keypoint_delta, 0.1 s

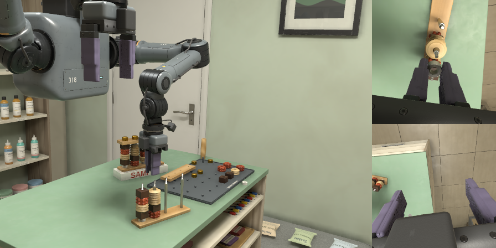R -140 48 674, 0 100 0, -43 0 -90, 94. L -94 386 1112, 0 100 0, 64 0 -77, 21. Base. Camera 563, 1 20 98, 100 -4 0

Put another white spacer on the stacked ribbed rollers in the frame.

R500500500500500500500500500 L500501496486500516513500484 B500500500
